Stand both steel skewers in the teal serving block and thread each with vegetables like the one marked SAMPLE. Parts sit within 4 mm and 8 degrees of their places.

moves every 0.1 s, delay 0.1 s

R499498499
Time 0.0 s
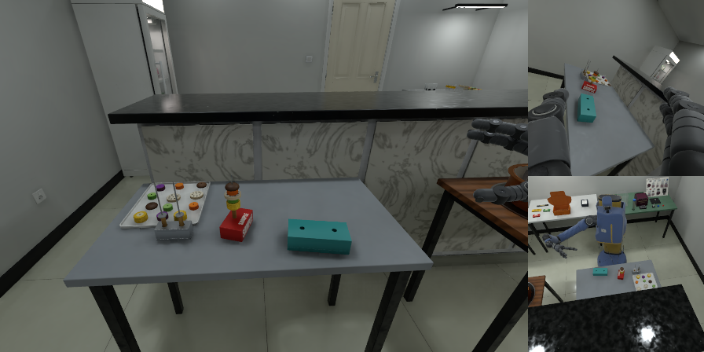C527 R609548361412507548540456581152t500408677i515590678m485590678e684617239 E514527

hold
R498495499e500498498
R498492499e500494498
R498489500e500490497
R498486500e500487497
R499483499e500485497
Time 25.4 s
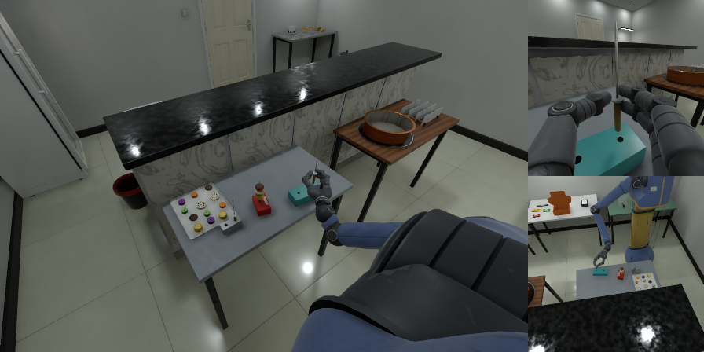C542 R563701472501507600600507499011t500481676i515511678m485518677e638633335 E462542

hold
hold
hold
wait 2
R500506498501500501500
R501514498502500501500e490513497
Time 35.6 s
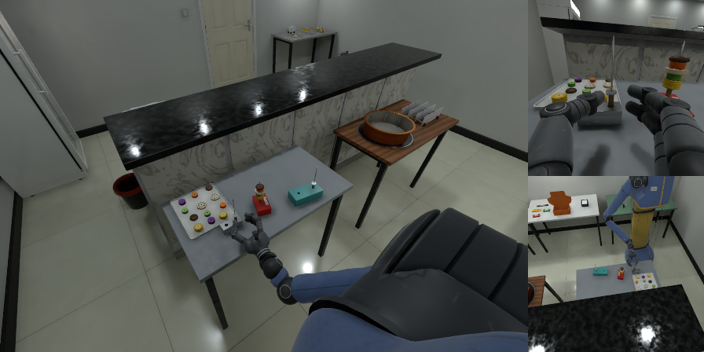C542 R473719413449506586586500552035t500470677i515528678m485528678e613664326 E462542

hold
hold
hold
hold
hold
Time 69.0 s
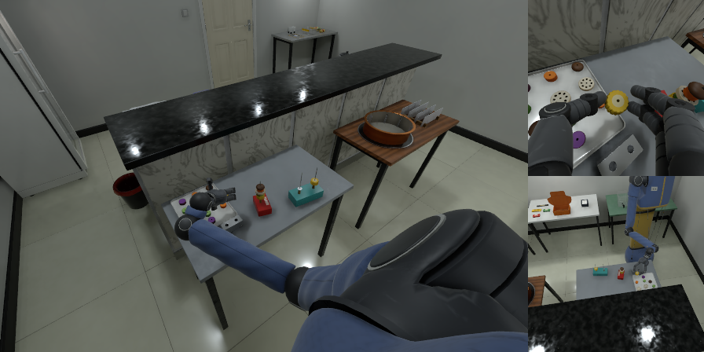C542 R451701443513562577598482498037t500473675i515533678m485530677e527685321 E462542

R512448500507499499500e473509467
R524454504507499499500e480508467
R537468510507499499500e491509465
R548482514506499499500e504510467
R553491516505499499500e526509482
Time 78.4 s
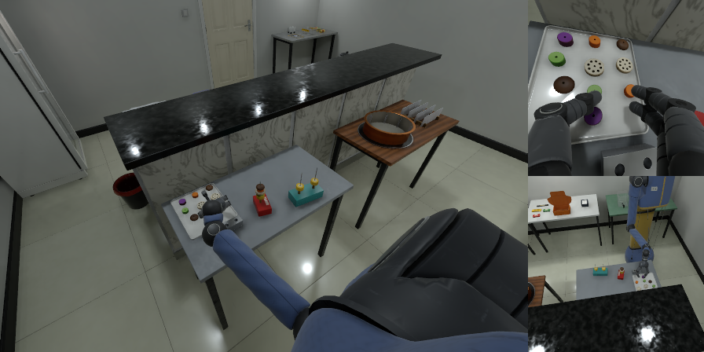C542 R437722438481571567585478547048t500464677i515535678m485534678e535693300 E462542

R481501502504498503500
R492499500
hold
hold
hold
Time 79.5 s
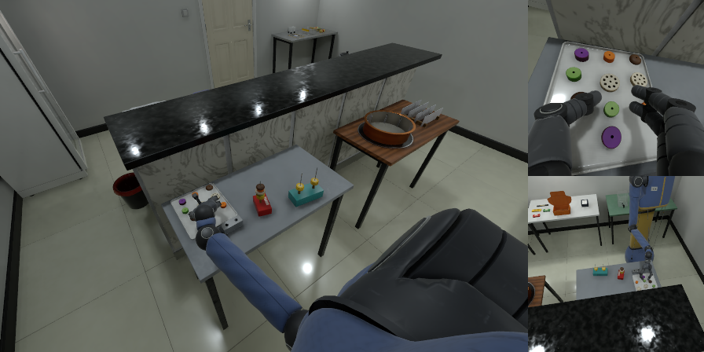C542 R427723440476566571585479549048t500464677i515535678m485534678e530693299 E462542

R500512496t500505500i500495500m500496500
R500515498t500501500i500499500m500499500
R500514499t500504499i500497500m500497500
R500511499t500501500i500499500m500499500
R500506499t500504499i500497499m500498499
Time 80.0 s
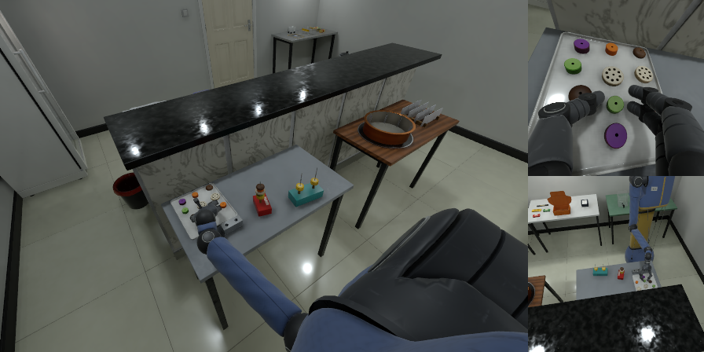C542 R427730439476566571585479549037t500470676i515529678m485530678e529693296 E462542

Rt500499500i500500501m500499500
Ri500500501
Rt500498501m500500501
hold
Ri500500499
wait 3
Rt500499500
hold
R500499499
hold
hold
Rt500504500i500496500m500495500
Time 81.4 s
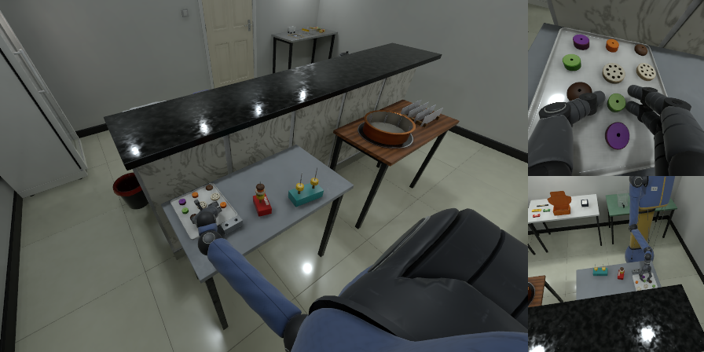C542 R427732439476566571585479549036t500470676i515528678m485529678e529693296 E462542

hold
Rt500505500i500496500m500495500
Rt500505500i500496500m500495500
Rt500499500i500496500m500499500
Rt500499500i500496501
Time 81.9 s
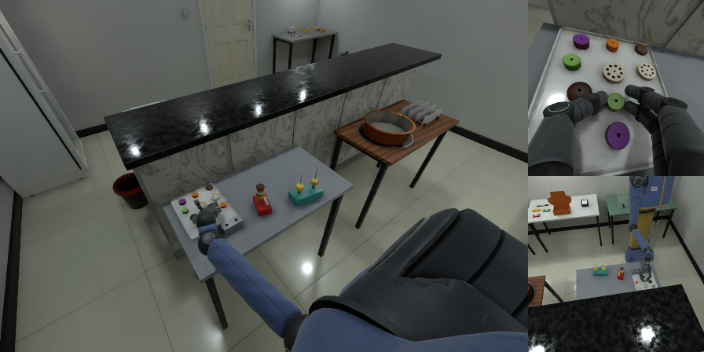C542 R427732439476566571585479549026t500475677i515523678m485524679e529693296 E462542

Rt500503499i500501500m500497499
Rt500507498i500499499m500495498
Rt500505499i500501499m500497499
Rm500496499
hold
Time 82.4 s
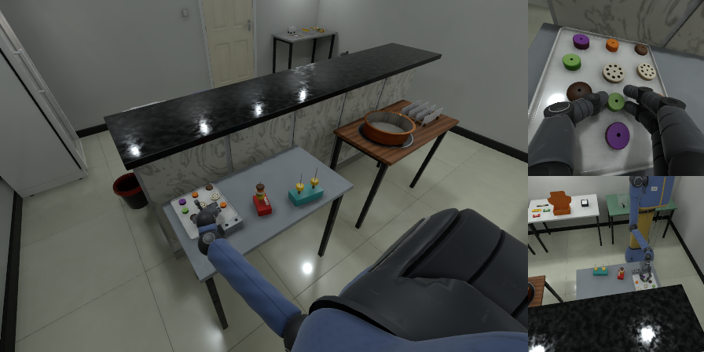C542 R427732439476566571585479549024t500476676i515521677m485524678e529693296 E462542

Rt500502499
hold
R500493499e502499505
R500485499
R504476503501500500500
R512470509
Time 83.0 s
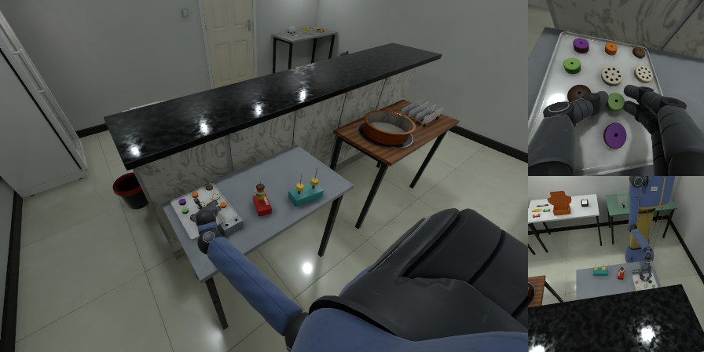C542 R428728439476566571585479549025t500476676i515522677m485524678e530693297 E462542

R522470518501500501500t500503499i500499500
R531474526503501501500e514499511
R537476531504501501500t500504499e517498512
R538476532503501502500e514498510
R538476531503501502500m500495499e512498510
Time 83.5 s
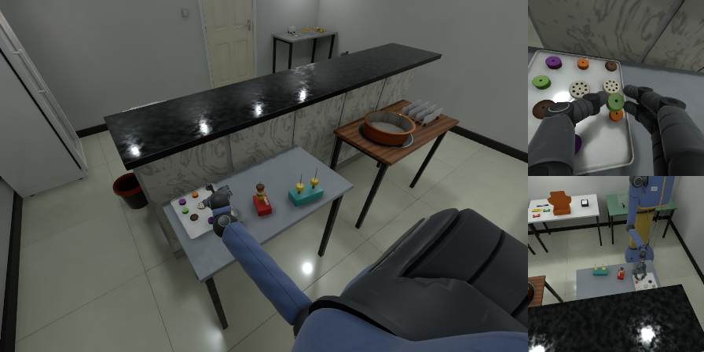C542 R443714453475562574586478547024t500476676i515521677m485524678e536693301 E462542

R537476531504501502500e511498510
R537476531504501502500e509497511
R538476531504501501500e508496513
R538476531503501501500e507496516
R537476531502501501500i500499500e506495518
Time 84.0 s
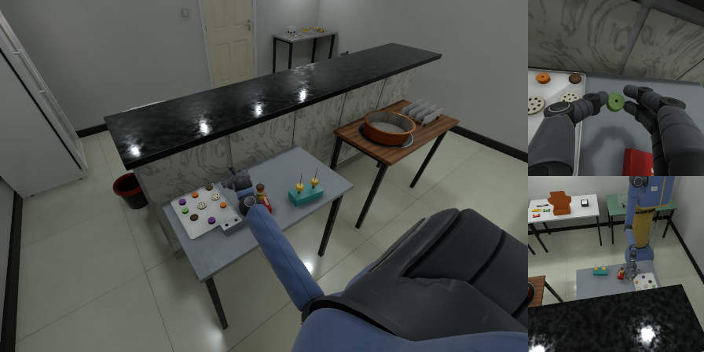C542 R466701473475557579587478543024t500476676i515521677m485524678e543691309 E462542

R539477531502501501500t500504499m500494498e506494519
R540477529502501500500
R542478525501501500500
R546480520501502500500
R550483513e512496509
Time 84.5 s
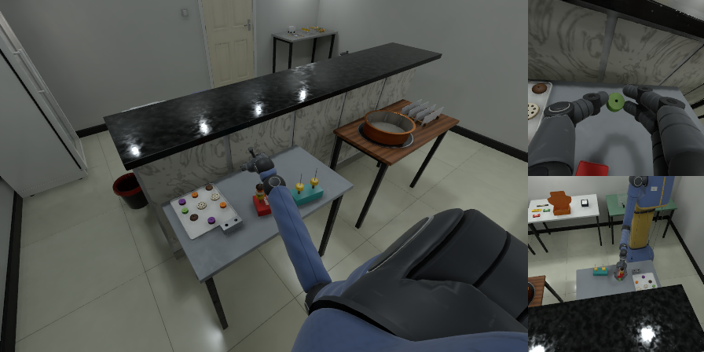C542 R487690488476555580588478541023t500477676i515520677m485523678e546688316 E462542

R552486506499501499500t500505499e514498506
R553488500498501499500i500499500e512499503
R553490497498501499500e511499501
R554491497498501499500m500493498
R554491497498501498500
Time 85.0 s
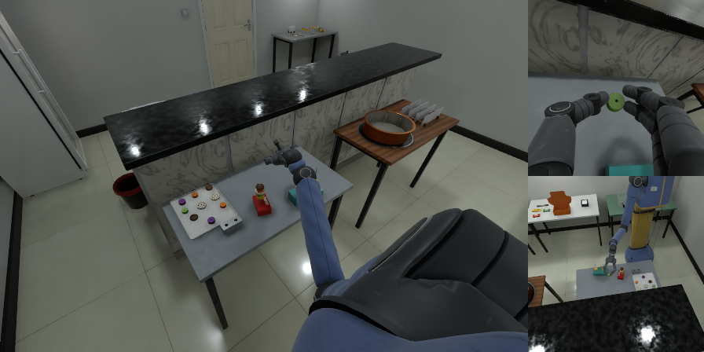C542 R519684490479557579589478540022t500477676i515519677m485523678e553687317 E462542

R553490497497502498500
R553490496497502498500e508495512
R553491496497501498500e508493514
R554491496496501498500e508492517
R551491497496501499500e508491519
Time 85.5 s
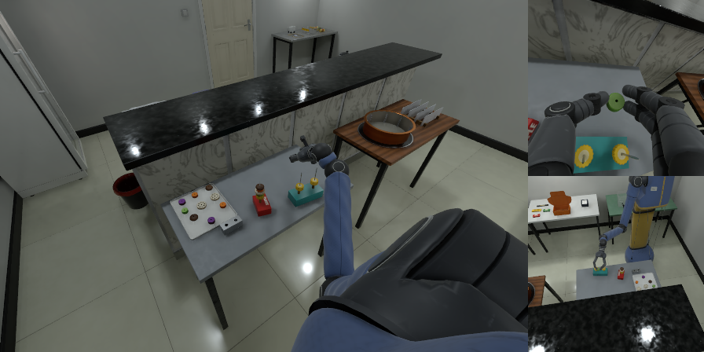C542 R546681489482562577589477539022t500477676i515519677m485523678e556686320 E462542

R545492497497501499500
R534493497498501499500
R521495497498501499500
R512496498
R507496499
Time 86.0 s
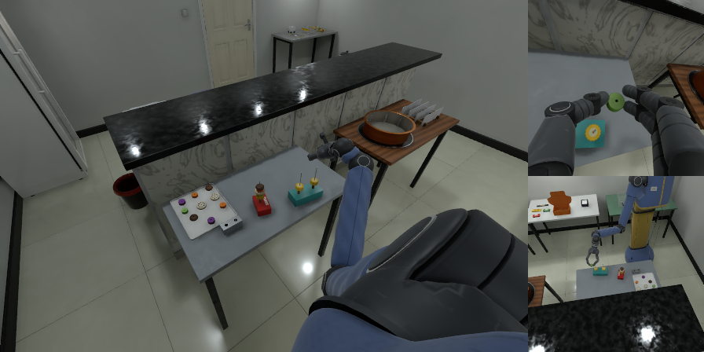C542 R566678488484565574589477539022t500477676i515519677m485523678e558683326 E462542

R504497499
hold
hold
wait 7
R499497498
hold
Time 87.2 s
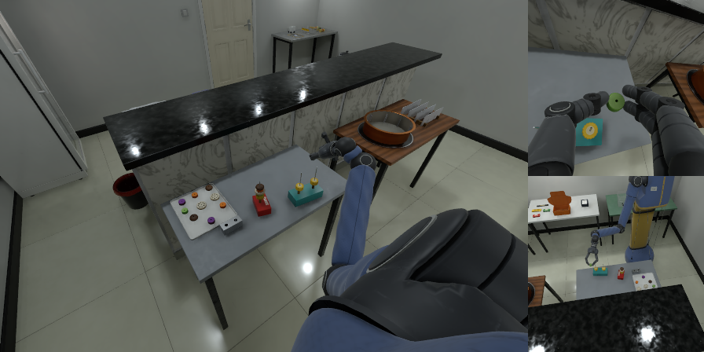C542 R567678488485565574589477539022t500477676i515519677m485523678e559682327 E462542

hold
R500498498
hold
R500498497
R498499492
R496501485
R494503477
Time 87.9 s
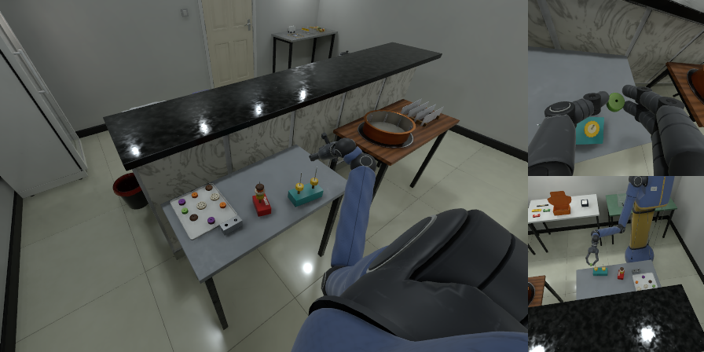C542 R566679486485565574589477539022t500477676i515519677m485523678e558683326 E462542

R492505472
R493506476499500500500
R496507484
R498507491
R499506496
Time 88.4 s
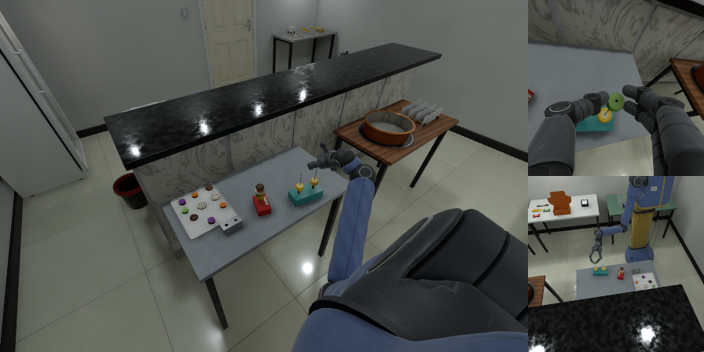C542 R564683475485566574589477539022t500477676i515519677m485523678e555687317 E462542

R500503498
R500501498
hold
hold
hold
R500498499
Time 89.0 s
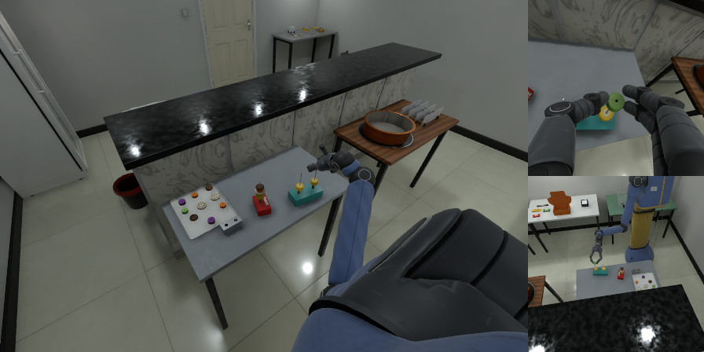C542 R563685475485566573589477539022t500477676i515519677m485523678e555688315 E462542

R500499500
R500500500
R500501499
R500501499
R499501499
R500500498
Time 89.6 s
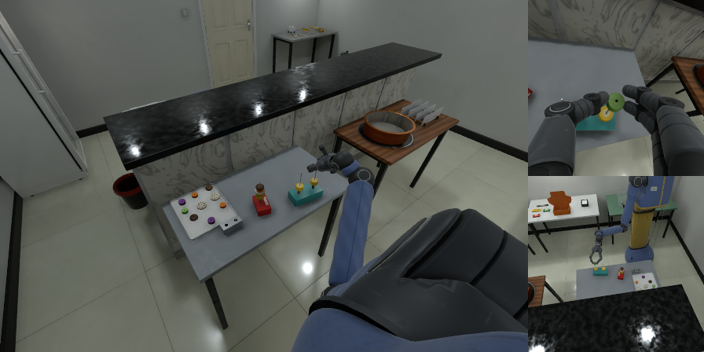C542 R563686476485566573589477539022t500477676i515519677m485523678e555688314 E462542

R500499498
hold
hold
R500506498
R500515498
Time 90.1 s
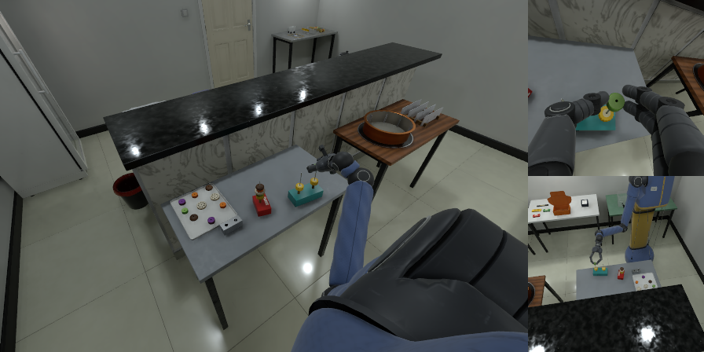C542 R563687476485566574589477539022t500477676i515519677m485523678e556688314 E462542

R500524498
R500529499e515503484
R500530498501500499500e515503485
R500526498e509502488
R500519498e505501493
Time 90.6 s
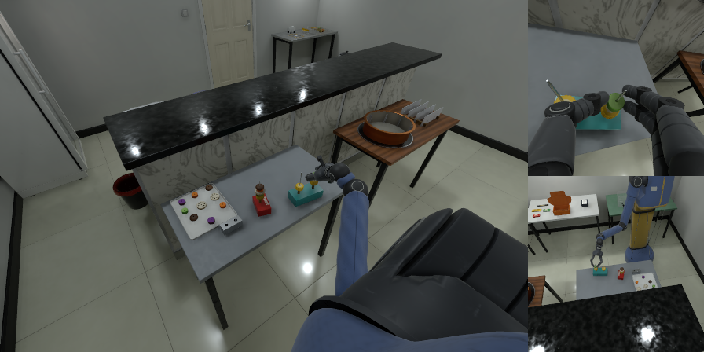C542 R563702475485566573589477539022t500477676i515519677m485523678e561690306 E462542

R500511499e504500497
R500505498
hold
hold
hold
R500498499t500504499m500495499
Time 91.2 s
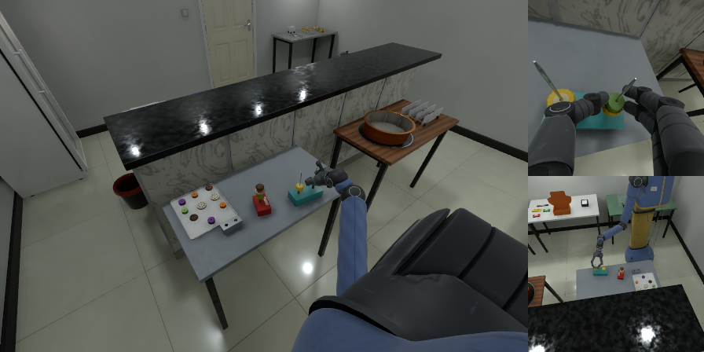C542 R563707475485566574589476539022t500477676i515519677m485523678e562691303 E462542

R500499499t500501500m500498500
R500498499t500499500i500501500m500501500
R500497497t500498500i500503500m500502500
R503495491t500497500i500504500m500503500
R506492483t500496500i500505500m500504500
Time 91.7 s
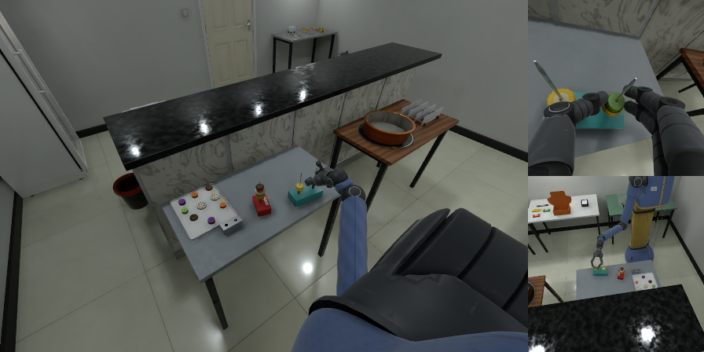C542 R564707475485566574589476539026t500475677i515521677m485526679e562691303 E462542

R505491475t500495500i500507501
R500490471499500500500t500496500
R485494473498501499500
R469499478496502498500i500502500m500501499
R457502478494502498500m500500499e489504486
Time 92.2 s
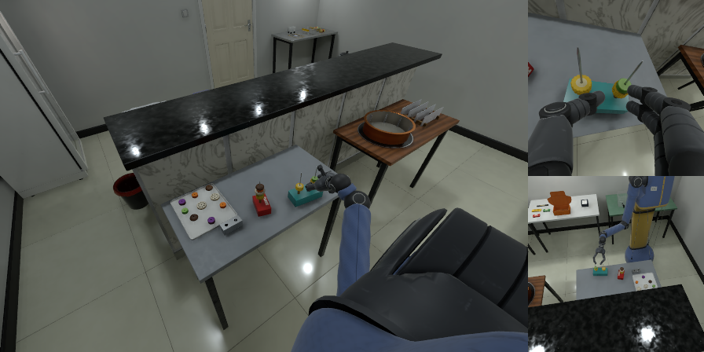C542 R561704462487568572589476538037t500470677i515528678m485529679e559693294 E462542

R453501477493502498500e494503486
R451501475493502497500
R451500475493502497500
R451500476493502498500
R451501476494502498500
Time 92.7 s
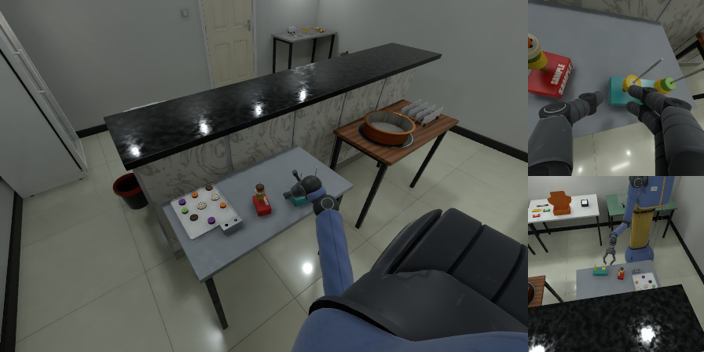C542 R535705449493577564590477537037t500469677i515529678m485529678e558695286 E462542

R451502476494502498500e534494510
R452501476494502498500e531492518
R452500477495502499500e521492522
R450500477496502500500e513493524
R448500480497502500500
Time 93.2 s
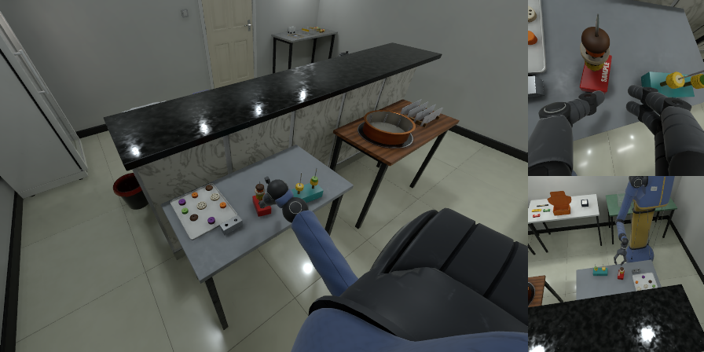C542 R506708433500584555591477535037t500469677i515529678m485529678e582688297 E462542

R446501485498502500500
R445502492499502501500
R445503497
R444504503500501501500
R444504507502502502500
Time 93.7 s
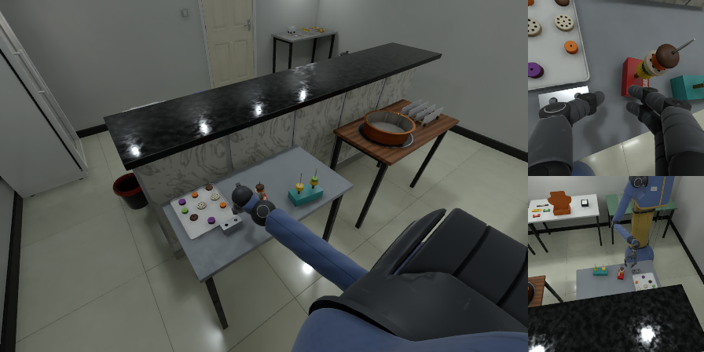C542 R480711429503584554592477531037t500469677i515529678m485529678e584681317 E462542

R444504510503502503500
R445505510504502502500
R445504510505502502500
R445504510506501503500
R444505509506501503500
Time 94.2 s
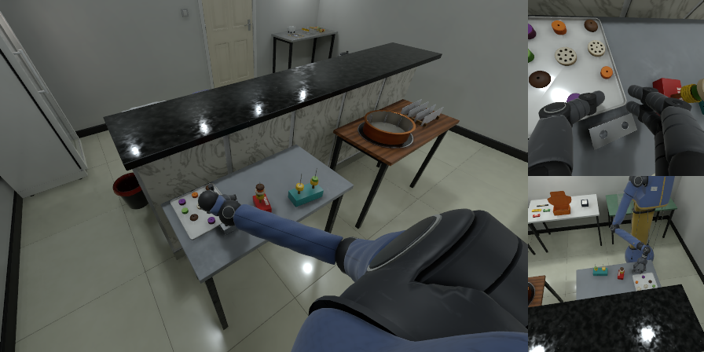C542 R450715434505580560594476525037t500469677i515529678m485529678e571671344 E462542

R445505509507502503500
R445505508508502503500
R446506508508501503500
R446506507508501503500
R448506507508502502500
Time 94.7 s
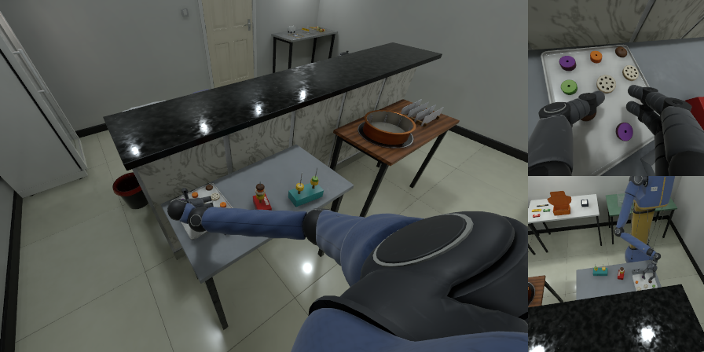C542 R418721440504569572596477516037t500469677i515529678m485529678e541657366 E462542

R452505507507502502500e447487508
R458504506506501502500
R470502503504500501500
R481501500
R492499500500500501500
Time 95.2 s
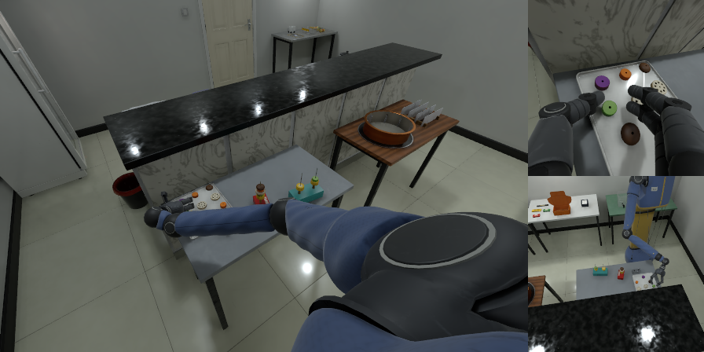C542 R399723443505562579597477512037t500469677i515529678m485529678e519652368 E462542

R498498499
hold
hold
hold
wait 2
R502503498501500499500t500501500i500499500m500499500
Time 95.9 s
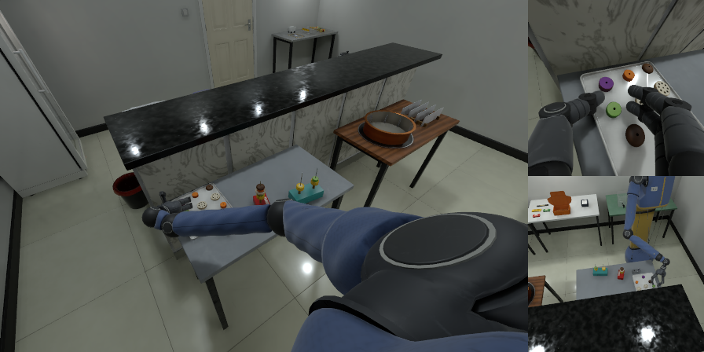C542 R398723443505562578597478512037t500469677i515529678m485529678e518652368 E462542

R503509497
R502514497
R502516498e493512486
R501513499e493511487
R500509498
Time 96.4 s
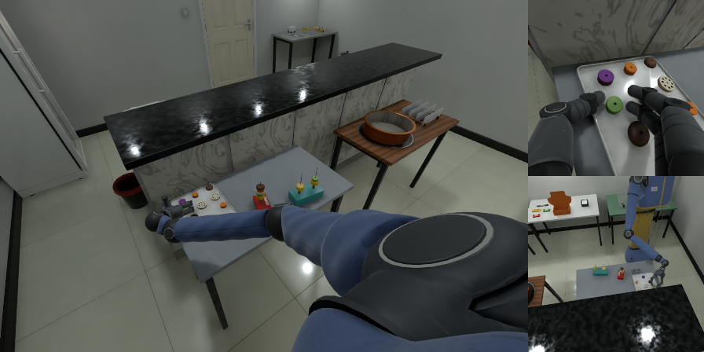C542 R399730443506562579597477511036t500470677i515528678m485528678e517654365 E462542

hold
hold
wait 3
Rt500503500m500497500
Rt500507498m500495499
Rt500507498
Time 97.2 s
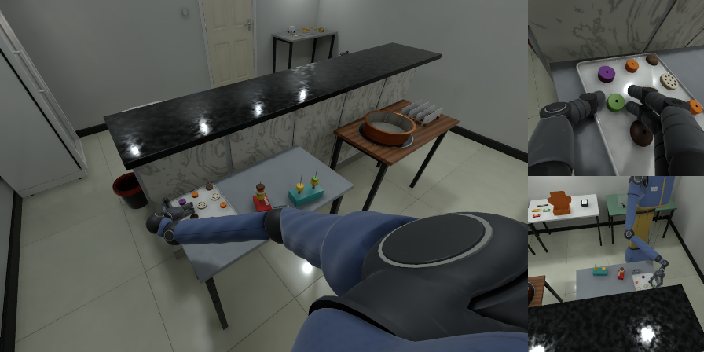C542 R399732443505561579597477511033t500472677i515528678m485527678e516656364 E462542

Rt500507498m500495499
Rt500507497
hold
Rm500495498
Rt500504499m500494498
